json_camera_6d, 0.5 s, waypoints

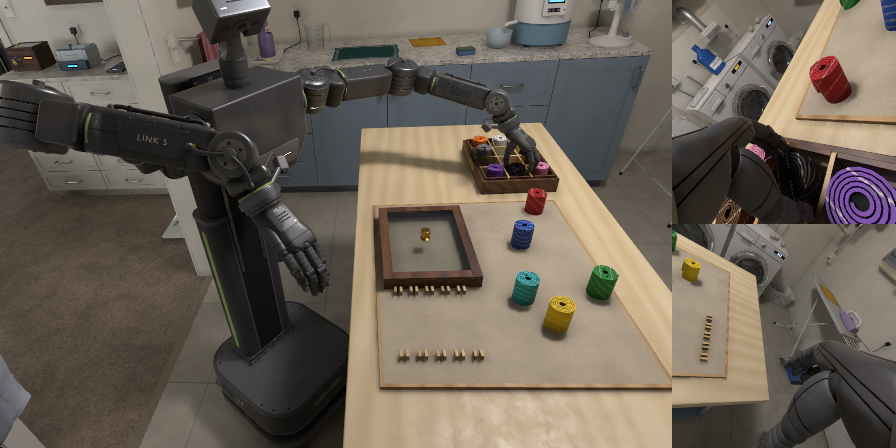R -54 71 682, 7 81 59, 75 35 -56, 81, tips 13 -10 103, 18 89 104, 3 90 105, -11 90 102, -24 88 86. L 545 -172 1296, 7 81 59, -77 -33 54, 55, tips 13 -5 104, 20 -73 105, 5 -73 105, -8 -35 49, -18 -34 44. Base. Camera 723, -7 -81 -59
{"right": {"position": [-0.054, 0.071, 0.682], "rotation": [0.656, -0.478, 0.584, 0.752, 0.347, -0.561], "gripper": 0.081, "thumb": [0.013, -0.010, 0.103], "index": [0.018, 0.089, 0.104], "middle": [0.003, 0.090, 0.105], "ring": [-0.011, 0.090, 0.102], "little": [-0.024, 0.088, 0.086]}, "left": {"position": [0.545, -0.172, 1.296], "rotation": [-0.632, 0.490, -0.600, -0.772, -0.332, 0.541], "gripper": 0.055, "thumb": [0.013, -0.005, 0.104], "index": [0.020, -0.073, 0.105], "middle": [0.005, -0.073, 0.105], "ring": [-0.008, -0.035, 0.049], "little": [-0.018, -0.034, 0.044]}, "base": [0.000, 0.000, 0.000]}

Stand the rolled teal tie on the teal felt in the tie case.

{"right": {"position": [-0.055, 0.071, 0.682], "rotation": [0.656, -0.478, 0.584, 0.752, 0.347, -0.561], "gripper": 0.081, "thumb": [0.013, -0.010, 0.103], "index": [0.018, 0.089, 0.104], "middle": [0.003, 0.090, 0.105], "ring": [-0.011, 0.090, 0.102], "little": [-0.024, 0.088, 0.086]}, "left": {"position": [0.522, -0.170, 1.211], "rotation": [-0.632, 0.490, -0.600, -0.772, -0.332, 0.542], "gripper": 0.054, "thumb": [0.013, -0.006, 0.104], "index": [0.020, -0.073, 0.105], "middle": [0.005, -0.073, 0.106], "ring": [-0.008, -0.034, 0.055], "little": [-0.018, -0.033, 0.048]}, "base": [0.000, 0.000, 0.000]}
